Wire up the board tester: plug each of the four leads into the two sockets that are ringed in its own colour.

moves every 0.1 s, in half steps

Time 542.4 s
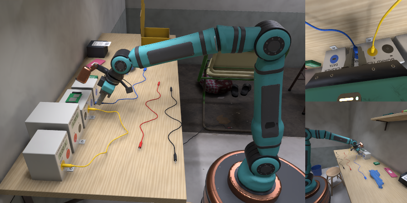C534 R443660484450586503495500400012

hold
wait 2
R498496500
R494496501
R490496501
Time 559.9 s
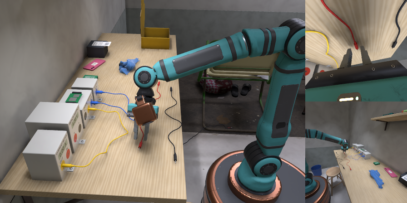C534 R492666430492587451599500484027

R501534490
R501522496
R502510498
hold
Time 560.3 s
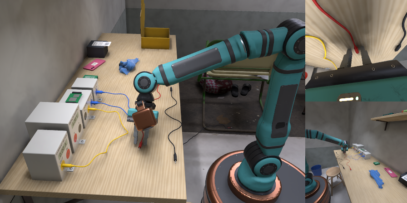C534 R492670429492586450599500484027

hold
hold
R502498500500500500473
hold
hold
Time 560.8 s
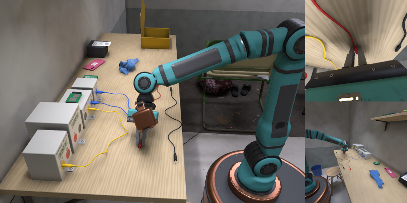C534 R492671429492586450599500484010

hold
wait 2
R502482502500508500500
R500462502500518500500
R496430499500532502500
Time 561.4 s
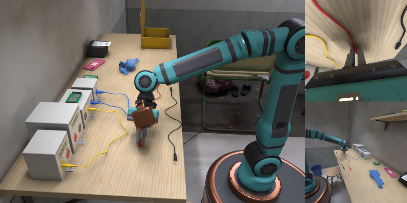C534 R492668429489587451598500479009

R487406494500546502500
R463398480500560502500
R437406465500572502500
R409434449498578502500
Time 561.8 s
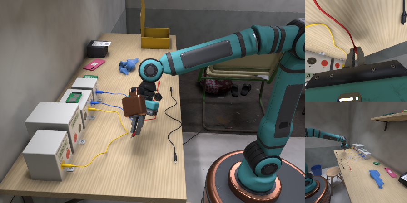C534 R486653425474587458586500449009

R391462437498580502500
R382486430498582502500
R380498428498582502500
R380506428500582504500
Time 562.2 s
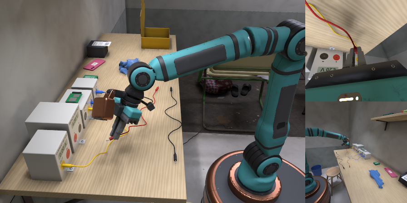C534 R467651414459587473555500416009

R381514432500580504500
R388530445500578504500
R398546460500574504500
R417550480500562502500
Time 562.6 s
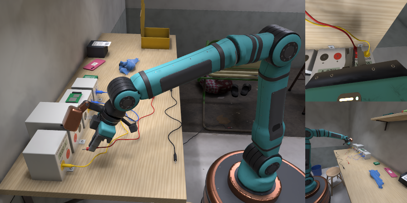C534 R450656406450586493516501401009

R435544496500550502500
R454526504500534502500
R470512506500522502500
R482502504
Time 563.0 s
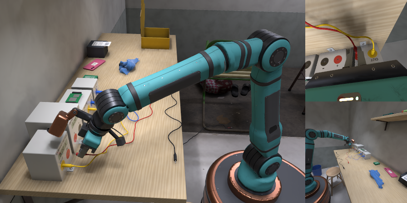C534 R442660405449586502497501400009

R490498503
R496498502500502500500
R498498502
hold
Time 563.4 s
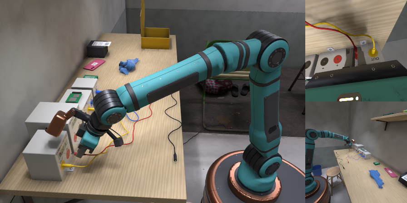C534 R441661405449586503495501400009

hold
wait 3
R498496500
R494496499
R490496499
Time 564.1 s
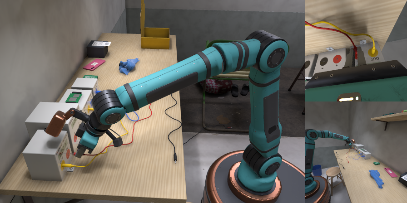C534 R440661405449586503495501400009

R488498499
R486496502
R480496502
R470498504
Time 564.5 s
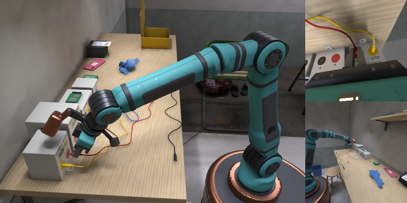C534 R438660405449586503495501400009

R462502505
R466502504
R476502503
R488500501
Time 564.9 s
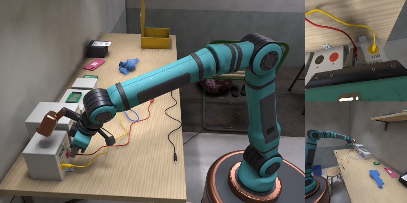C534 R435660405451587503495501400009

R496500500
R498500500
hold
hold
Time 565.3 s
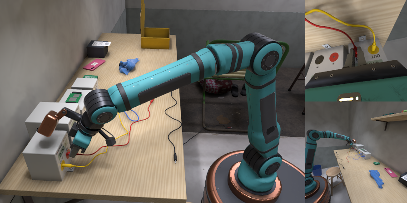C534 R435660405450587503495501400009

hold
R498498502
R502498502
hold
R502498502500500502516
hold
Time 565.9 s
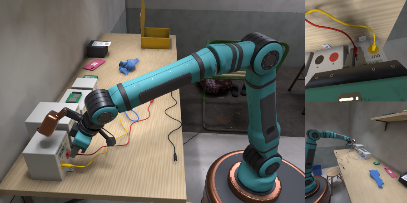C534 R435660406449586503495501400015

hold
hold
R504496500
hold
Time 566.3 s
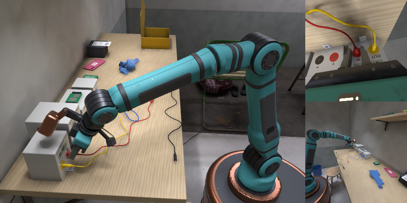C534 R435661406449586503495501400025

hold
hold
R510480503500508500500
R521460507500516500500
R539438525500530500500
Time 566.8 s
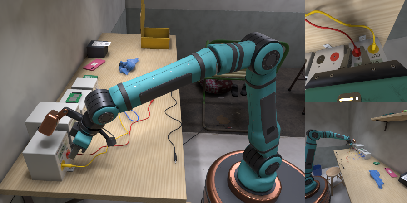C534 R436659406450586505492501400025

R559432549500542500500
R575444581500552500500
R586462606500560500500
R588482624500562500500
